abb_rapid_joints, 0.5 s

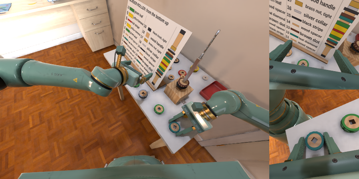R joints 13 65 -25 131 -108 79 -93, 308 -187 717, -22 67 -71, 95 30 0, 49. L joints 96 29 -100 124 30 -66 -83, 538 -38 843, 66 -58 -47, -66 -75 -1, 110. Torso joints 168. Base. Camera 217 -3 1184, 53 -2 -85, -5 -100 0
T_ROB_R: MoveAbsJ [12.5,65.4,-24.6,131.3,-108.3,79.4,-93.3], vmax, fine, tool0;
T_ROB_R: g_MoveTo 48.7;
T_ROB_L: MoveAbsJ [96.0,29.4,-99.7,124.2,30.4,-65.9,-83.5], vmax, fine, tool0;
T_ROB_L: g_MoveTo 110.0;
Set_torso [168.2];
Set_base [0.0,0.0,0.0];

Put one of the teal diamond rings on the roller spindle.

T_ROB_R: MoveAbsJ [18.7,68.6,-18.2,132.8,-101.4,86.9,-92.4], vmax, fine, tool0;
T_ROB_R: g_MoveTo 38.8;
T_ROB_L: MoveAbsJ [95.9,29.4,-99.7,124.2,30.4,-65.9,-83.5], vmax, fine, tool0;
